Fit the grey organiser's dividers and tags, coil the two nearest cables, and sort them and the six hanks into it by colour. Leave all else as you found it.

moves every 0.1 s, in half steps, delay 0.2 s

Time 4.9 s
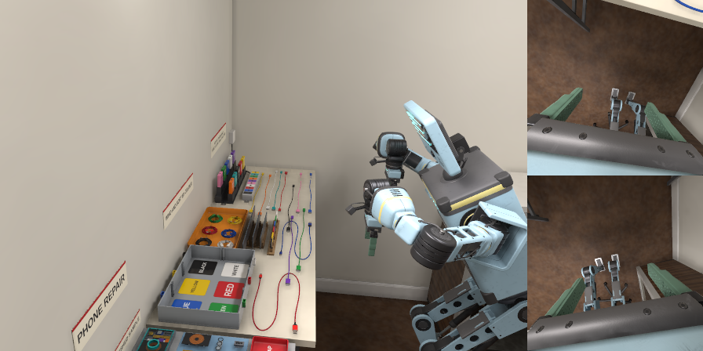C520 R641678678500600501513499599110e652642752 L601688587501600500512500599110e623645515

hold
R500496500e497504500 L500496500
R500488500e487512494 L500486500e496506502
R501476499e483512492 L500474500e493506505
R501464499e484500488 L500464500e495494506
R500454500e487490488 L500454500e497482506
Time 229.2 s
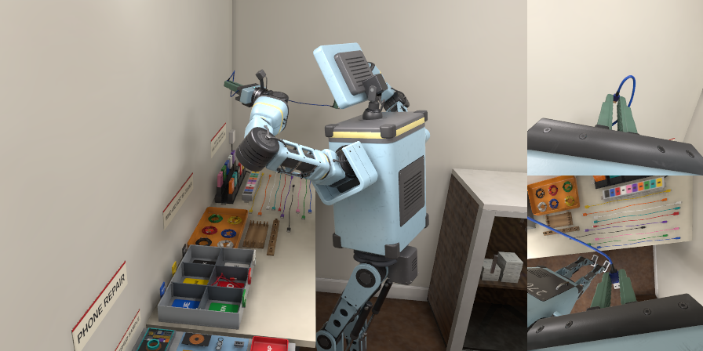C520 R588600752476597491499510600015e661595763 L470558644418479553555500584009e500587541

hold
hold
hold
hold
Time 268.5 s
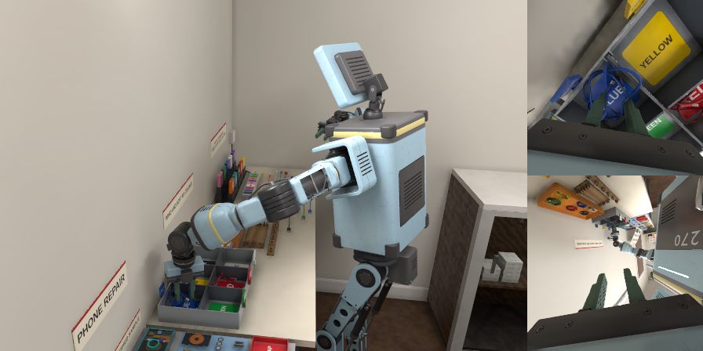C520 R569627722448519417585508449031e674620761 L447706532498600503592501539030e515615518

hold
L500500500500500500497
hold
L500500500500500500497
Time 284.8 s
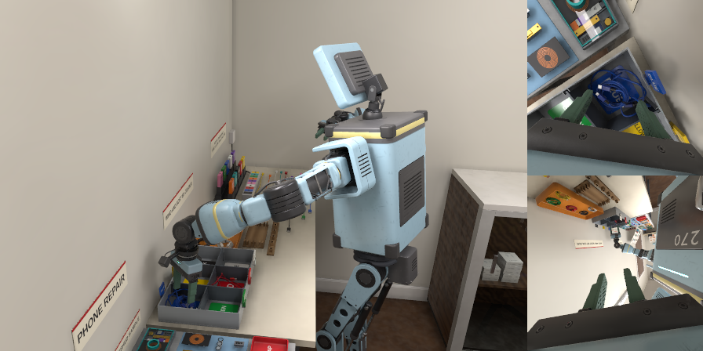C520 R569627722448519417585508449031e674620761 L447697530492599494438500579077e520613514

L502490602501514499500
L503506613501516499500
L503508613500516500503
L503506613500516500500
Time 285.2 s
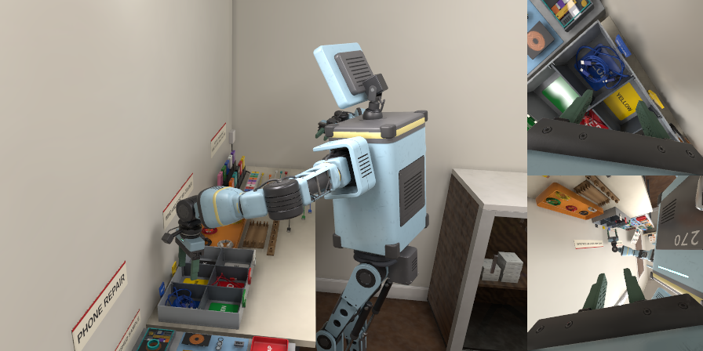C520 R569627722448519417585508449031e674620761 L448692550492600496446499584077e516614517

L503506613501514499500
L502506612501514499500
L503506613501516499500
L503506613501516499500
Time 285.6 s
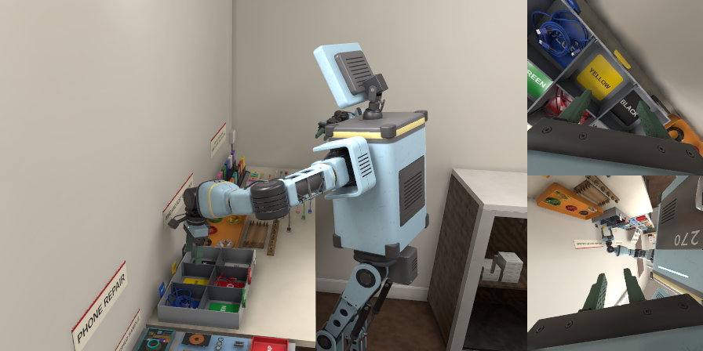C520 R569627722448519417585508449031e674620761 L449693575492600497456499590080e506618525

L503506613501516499500e449516562
L503506613500516500500
L502504612500516500500
L504506612501514499500
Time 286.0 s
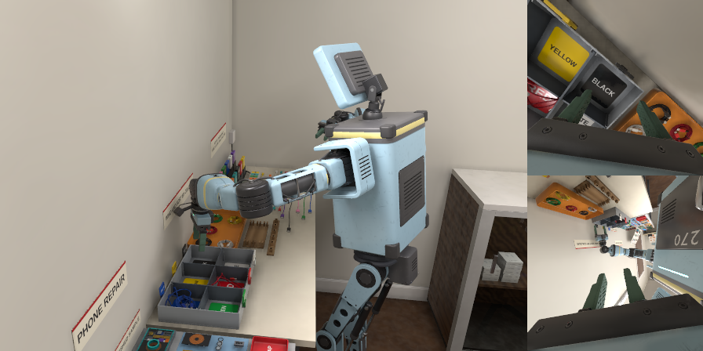C520 R569627722448519417585508449031e674620761 L449694599493600498467500594080e496622538

L503506613501514499503
L503506613501516499500
L503506613501516499500
L503506610500516500500
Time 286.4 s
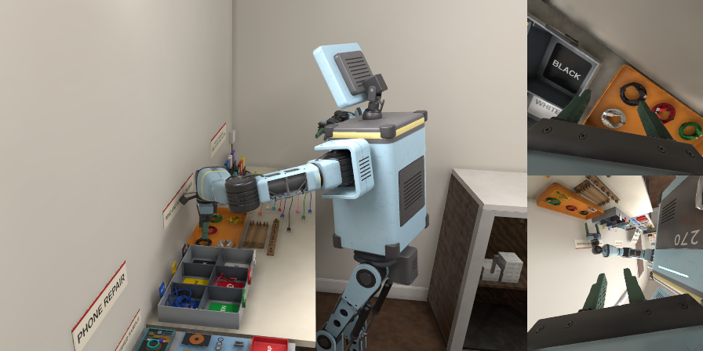C520 R569627722448519417585508449031e674620761 L450696623494600499478499598083e487626556

L503506610500516500500
L504506612500516500500
L503504605501514499500
L502502566
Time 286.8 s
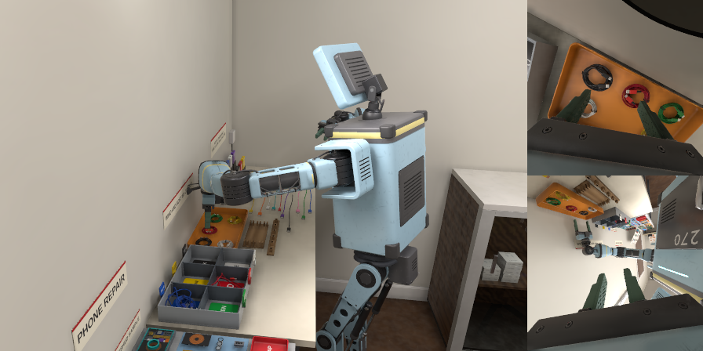C520 R569627722448519417585508449031e674620761 L451697647495600500489500599083e483630577

L501500523500504500500
hold
hold
hold
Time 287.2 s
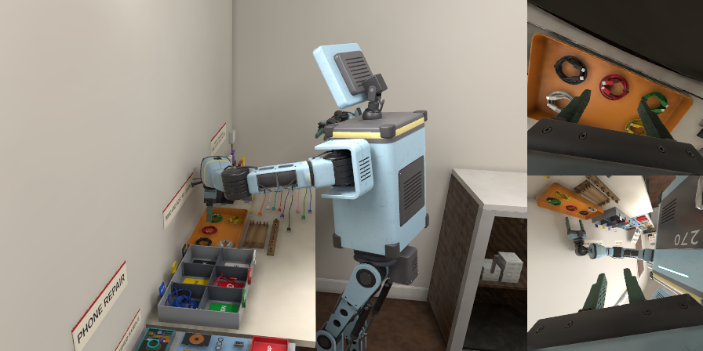C520 R569627722448519417585508449031e674620761 L451697656495600500494500600083e483631585

L500502500
L500502500
L500502500
L500502500
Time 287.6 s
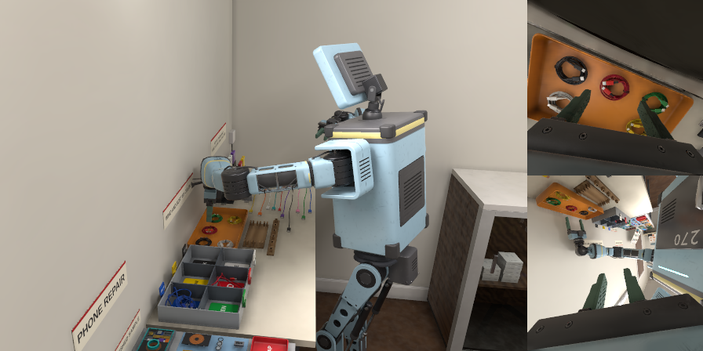C520 R569627722448519417585508449031e674620761 L451697656495600500494500600083e483631585

hold
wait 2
L500530500500490500500
L499558501500482500500
L500564503499486501500
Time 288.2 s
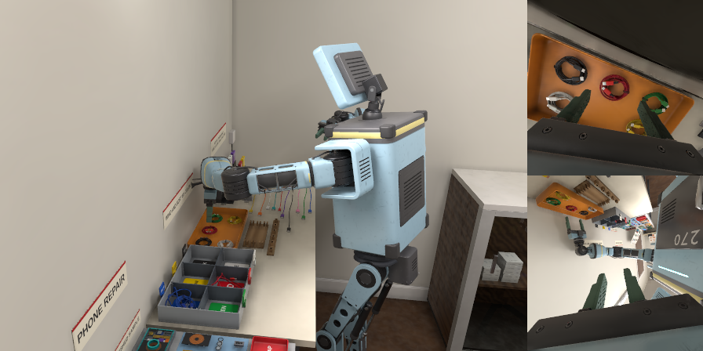C520 R569627722448519417585508449031e674620761 L451698656495600500493499600083e483632586

L499550501
L500542500500498500500
L501538499
L500524500
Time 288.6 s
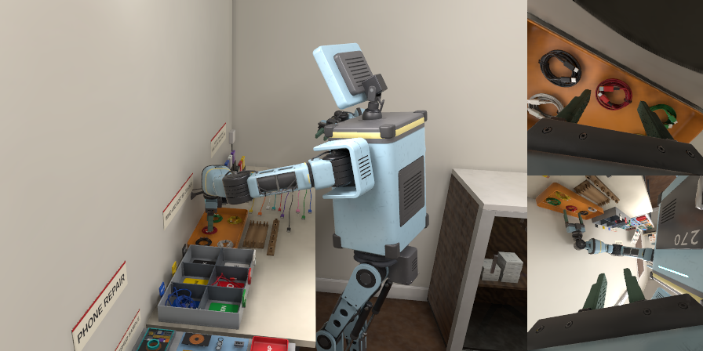C520 R569627722448519417585508449031e674620761 L451711656495600499485500599083e485637589

hold
hold
L500502500500500500494
hold
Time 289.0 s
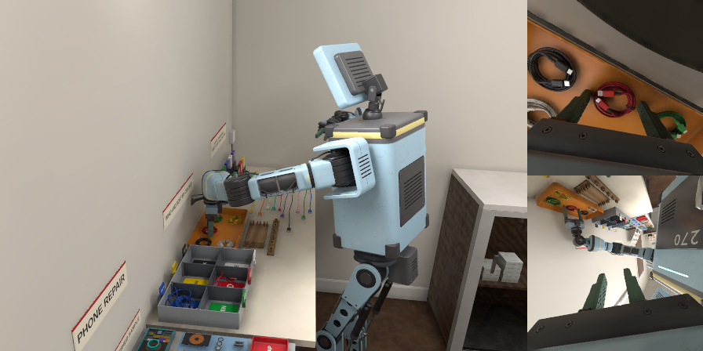C520 R569627722448519417585508449031e674620761 L451715656495600499484500599083e485639589

L500502500500500500494
hold
L500502500500500500494
hold
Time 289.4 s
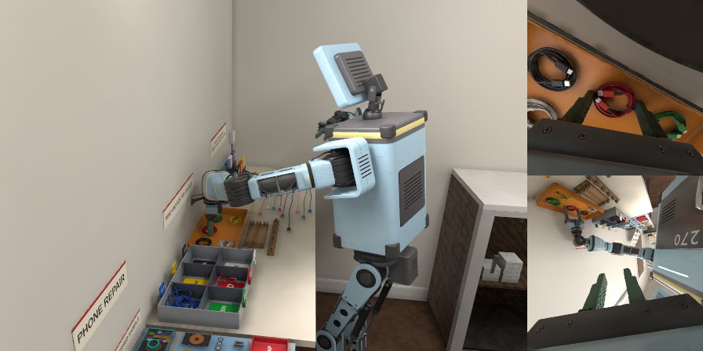C520 R569627722448519417585508449031e674620761 L451714656495600499484500599072e485639589

L500502500500500500494
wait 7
L500462500
L500422497
L501400493e490448475
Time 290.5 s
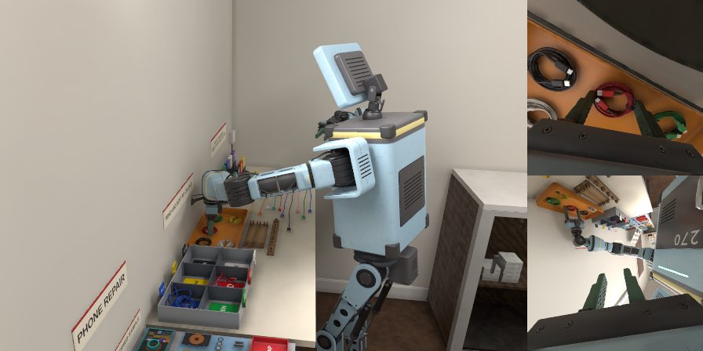C520 R569627722448519417585508449031e674620761 L452712656495600499484500599069e485638588

L507412480500498500500
L513434450500492500500
L523466418499488499500
L527486401499486499500
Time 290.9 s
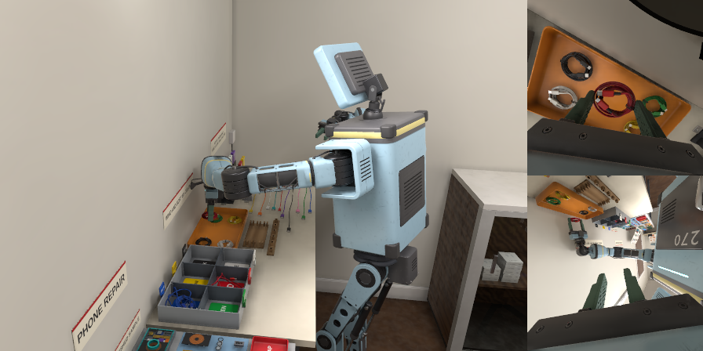C520 R569627722448519417585508449031e674620761 L453694651494600500482499598069e483628580

L529498397500484500500
L529504397500484500500
L529504397499484499500
L529504397499486499500
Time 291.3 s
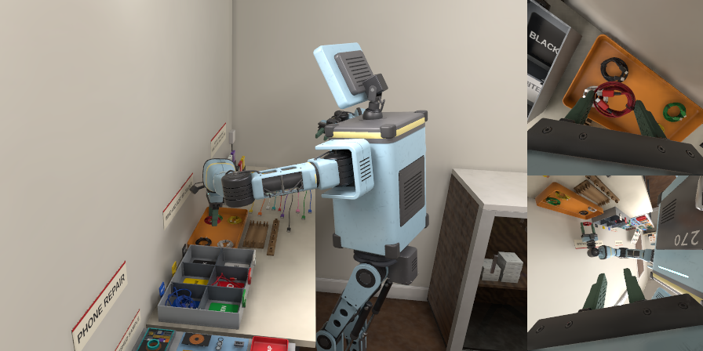C520 R569627722448519417585508449031e674620761 L459692629494600499471499596069e487626558

L530504398501486499500
L530504398501484499500
L529502397499484499500
L527504398499484499500
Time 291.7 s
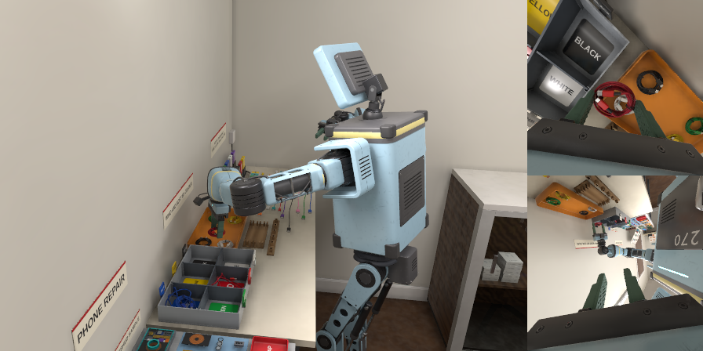C520 R569627722448519417585508449031e674620761 L465693607495600499460499592069e496623538

L529504397500484500500
L529504397500486500500
L529502397500486500500
L530502398500484500500e576472442
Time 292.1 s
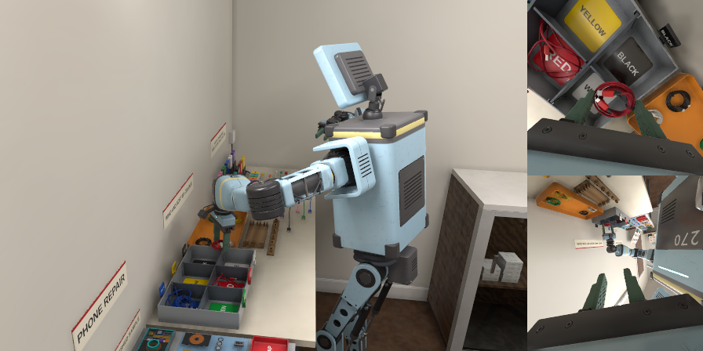C520 R569627722448519417585508449031e674620761 L471693584495600498450499587069e510616522

L530504398499484499500e579476448
L527504398499484499500e577472456
L529506402499486499500
L515496441
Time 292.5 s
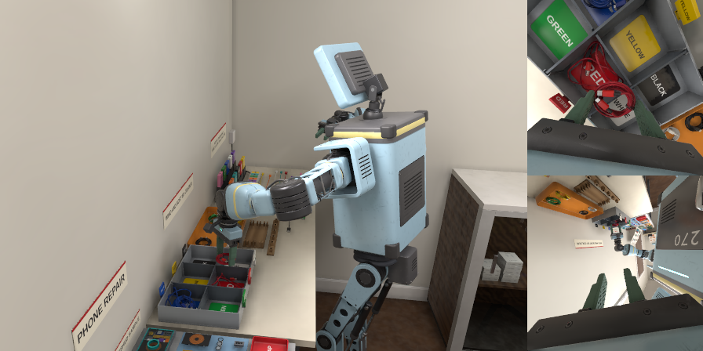C520 R569627722448519417585508449031e674620761 L477695562496600497440500580069e526610511

L507500480
hold
hold
hold
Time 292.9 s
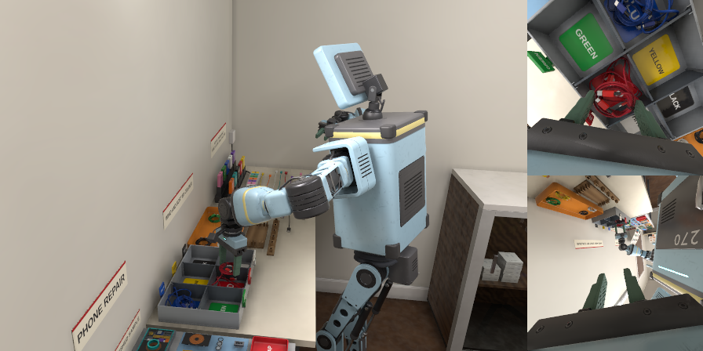C520 R569627722448519417585508449031e674620761 L480694555496600497437500578069e533608508

hold
L499500499
L499498499
hold
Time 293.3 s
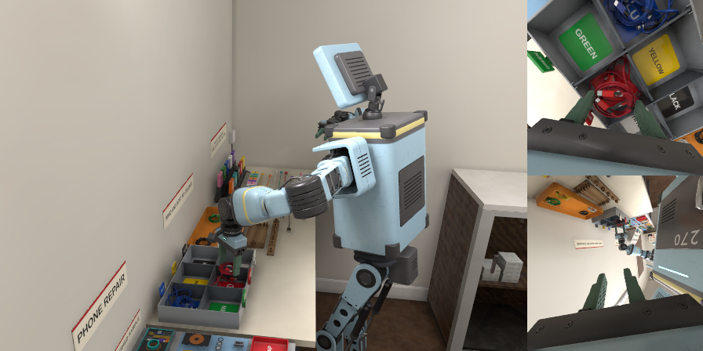C520 R569627722448519417585508449031e674620761 L479694555496600497437500578069e532608508

hold
hold
L501522501
L501544501501498499500
L501550501
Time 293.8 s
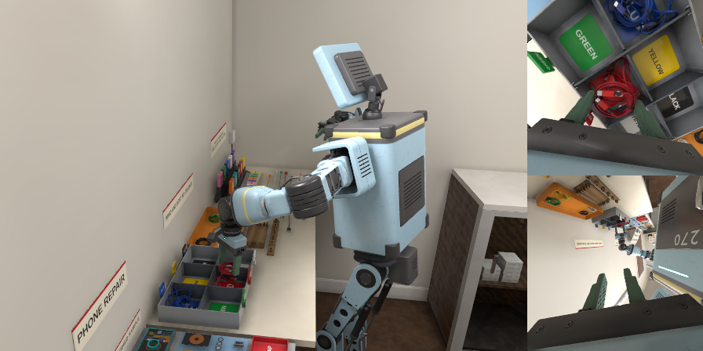C520 R569627722448519417585508449031e674620761 L479694555496600497437500578069e532608508

L500544500
L500542500
L500540500
L500524500
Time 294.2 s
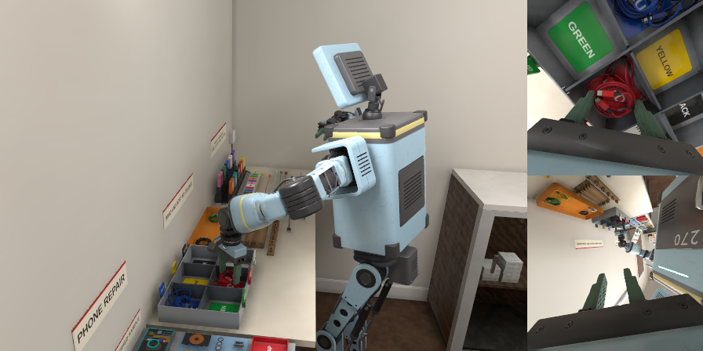C520 R569627722448519417585508449031e674620761 L480704555496600497437500577069e527609510

hold
hold
hold
hold
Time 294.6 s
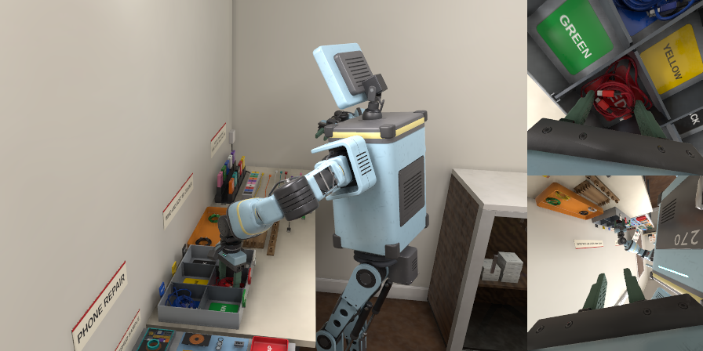C520 R569627722448519417585508449031e674620761 L480709555496600497437500577069e526610511

hold
L500502500
L500506500
L499510501
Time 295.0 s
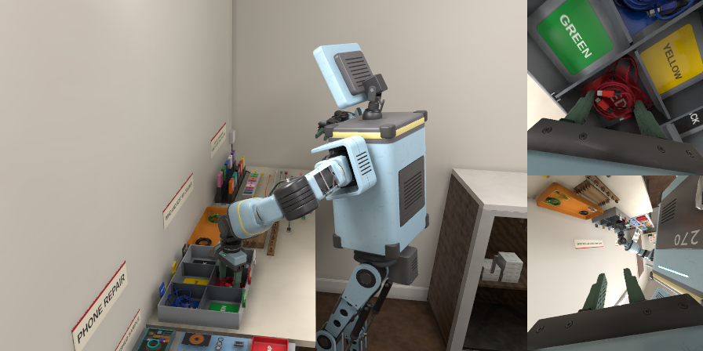C520 R569627722448519417585508449031e674620761 L480709555496600497437500577069e526610511

L499510501
L500510500500502500500
L500510500
L500510500
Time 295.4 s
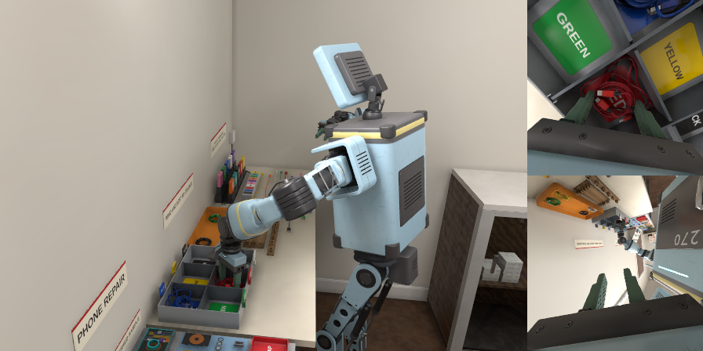C520 R569627722448519417585508449031e674620761 L479710555496600497437500577069e525611511

L500508500499500501500
L500506500499500501510
L500504500500500500509
hold
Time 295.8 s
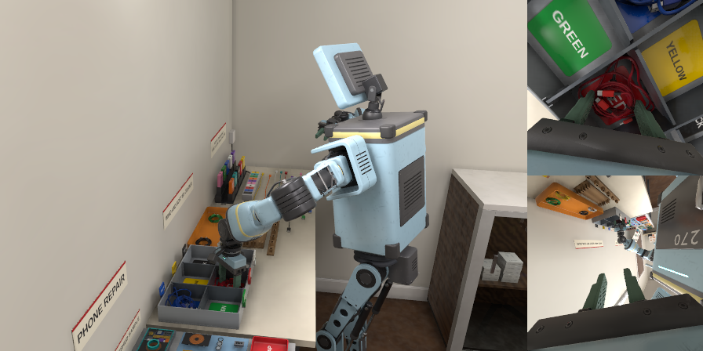C520 R569627722448519417585508449031e674620761 L479712555495600497437500578069e524611512

hold
hold
hold
hold
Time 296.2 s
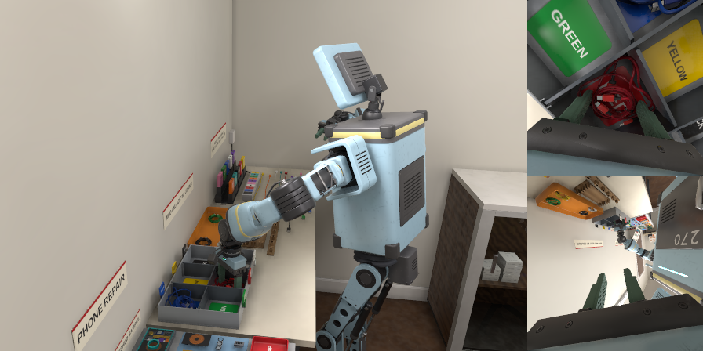C520 R569627722448519417585508449031e674620761 L479713555496600497437500578078e524611512

L501460499
L500420500e540486480
L500404508500502500500e543488479
L497414524500504500500
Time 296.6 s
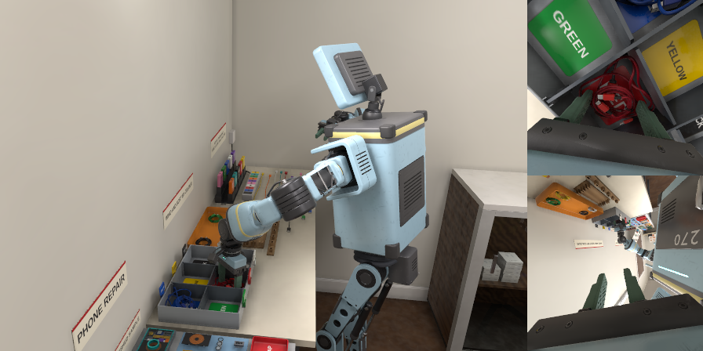C520 R569627722448519417585508449031e674620761 L479707555496600497437500578078e528609510

L492448557499510499500
L485478591500516500503
L486502606500518497500
L486510608500518500500
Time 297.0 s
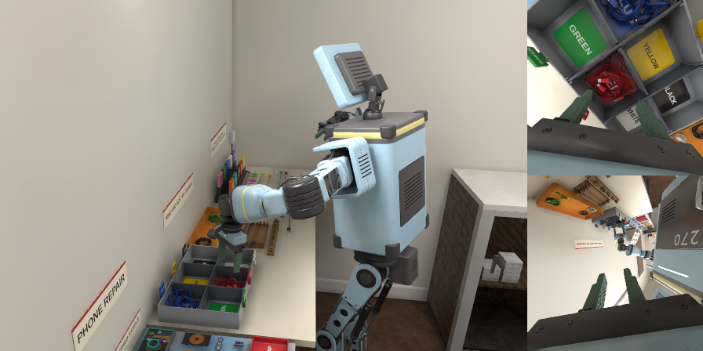C520 R569627722448519417585508449031e674620761 L478692563495600497442500581078e525610511

L486512608500518500500
L486512608500520500500
L484510610500520500500
L486510608500518500503
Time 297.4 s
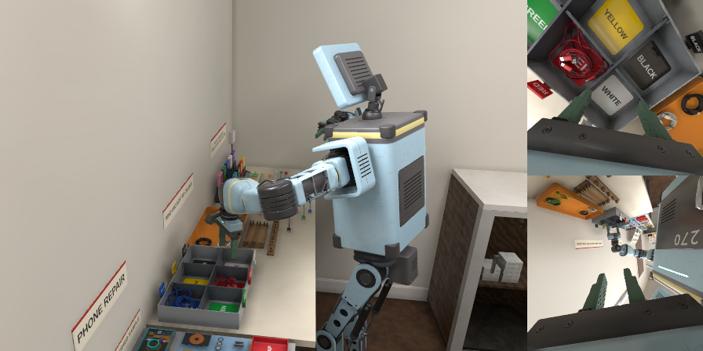C520 R569627722448519417585508449031e674620761 L475694586496600497453500588081e508618523

L486510608501518501500e438526581
L486510608501518501500
L486510608500518500500
L488512600500518500500
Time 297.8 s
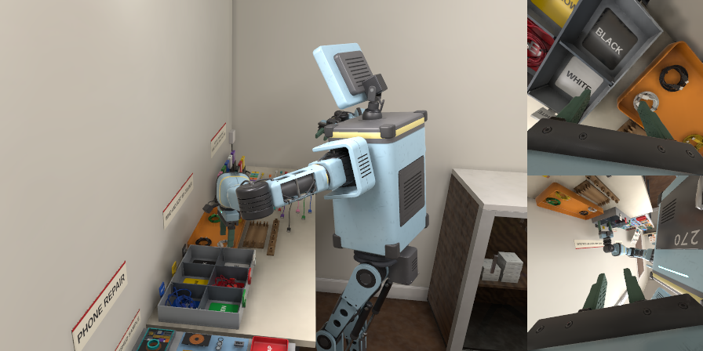C520 R569627722448519417585508449031e674620761 L472696610495600498466500594084e494624541

L492506563
L497502521501504501500
hold
hold
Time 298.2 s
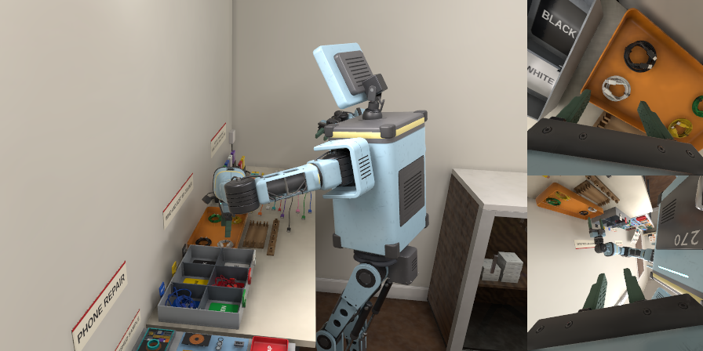C520 R569627722448519417585508449031e674620761 L470698627495600499476500597084e489628554

hold
hold
L500530500
L499558501499500499500
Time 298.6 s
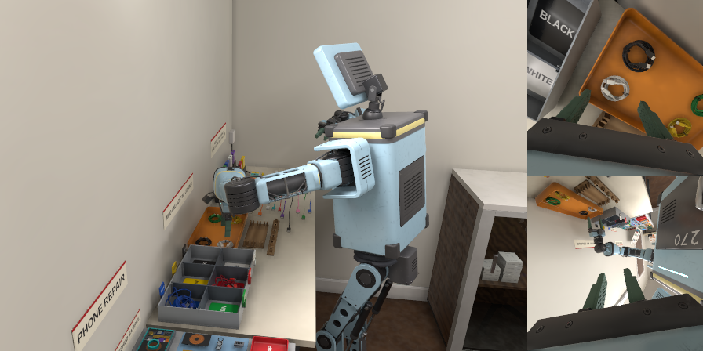C520 R569627722448519417585508449031e674620761 L470698627495600499476500597084e489628553

L500562500
L499548501
L500542500
L500538500
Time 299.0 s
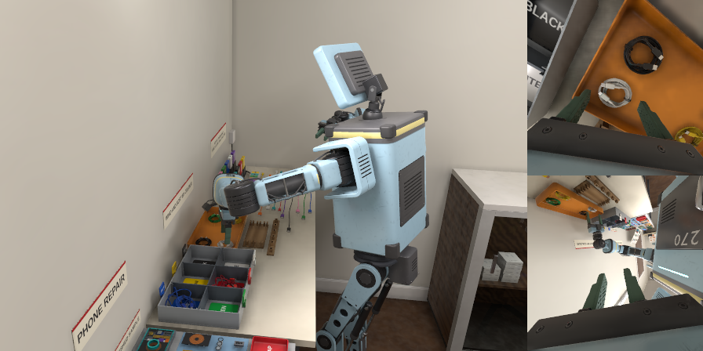C520 R569627722448519417585508449031e674620761 L470708627495600498476501597084e489632556

L500524500
L500508500
hold
L501504499500500500494
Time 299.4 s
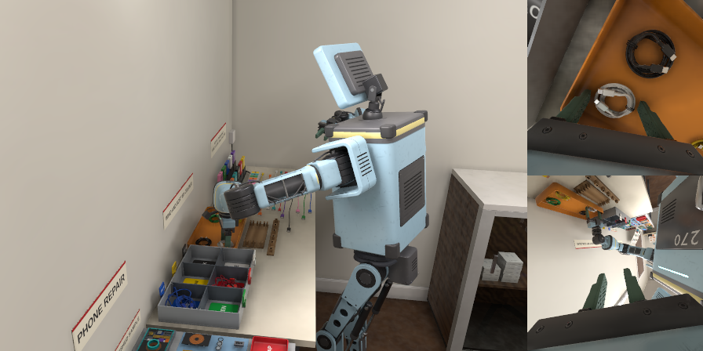C520 R569627722448519417585508449031e674620761 L470714627495600499476500597083e489634557

hold
hold
L500504500500500500494
hold
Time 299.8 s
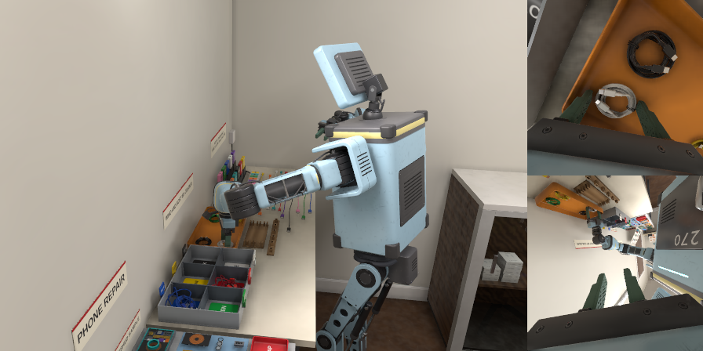C520 R569627722448519417585508449031e674620761 L470714627495600499476500597078e489634557

L500504500500500500494
hold
L500504500500500500494
hold
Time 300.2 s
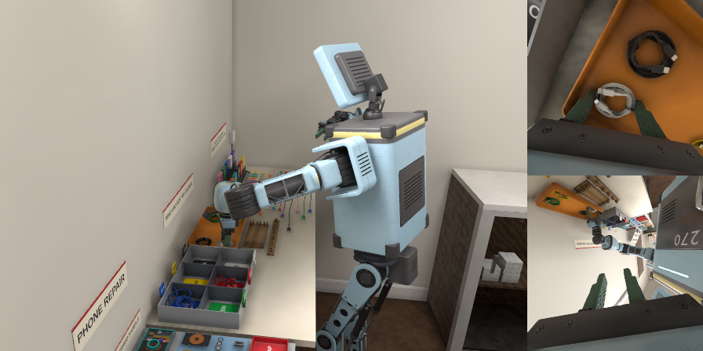C520 R569627722448519417585508449031e674620761 L470714627495600499476500597068e489634557

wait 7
L500466500
L501428499
L501406493500498500500e500458479
L506412481499494499500
L513434455499486499500
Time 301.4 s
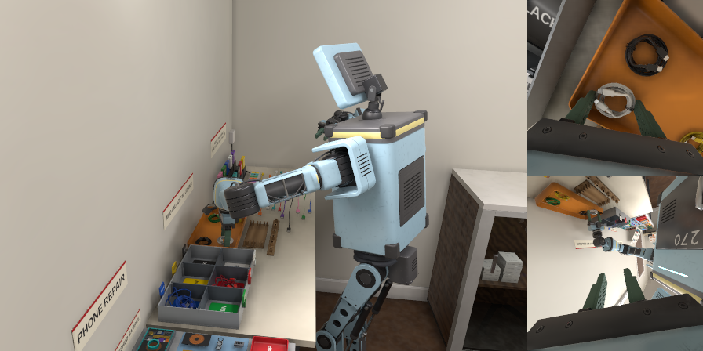C520 R569627722448519417585508449031e674620761 L470705627495600499476499597068e489629554

L522462428500478500500
L526486408500474500500
L529500402500472500500
L530506401499470499500
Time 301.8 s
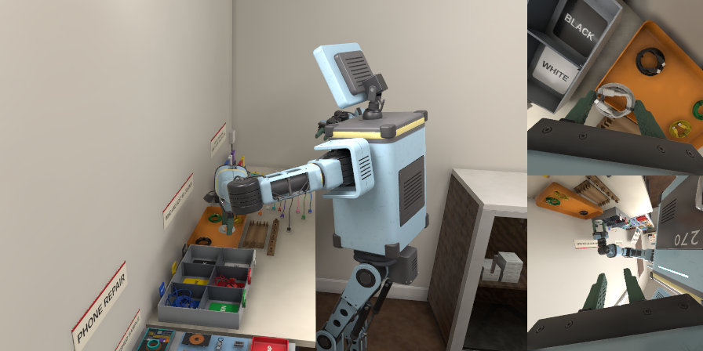C520 R569627722448519417585508449031e674620761 L474692615495600498464500593068e495623540

L529506402500472497500
L529506402501472499500
L528506409500472500500
L518504444
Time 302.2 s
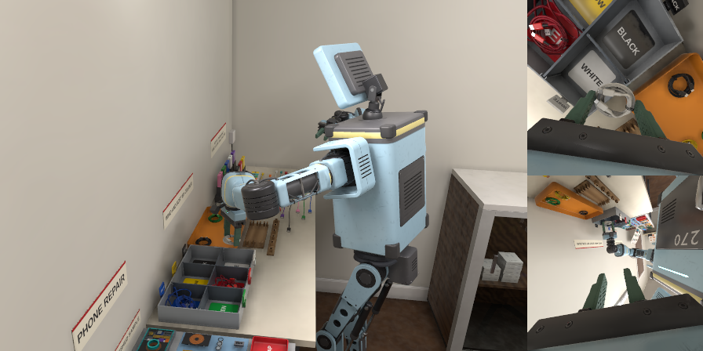C520 R569627722448519417585508449031e674620761 L480693594496600498446500584068e508618523

L506502481499494499500
hold
L499500501500500500500
hold
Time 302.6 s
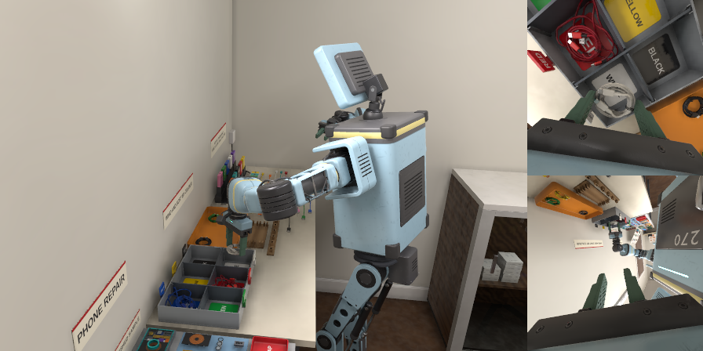C520 R569627722448519417585508449031e674620761 L483694584497600497437500577068e514615519

L500504500
L499534499
L499566499500502503500
L499578499
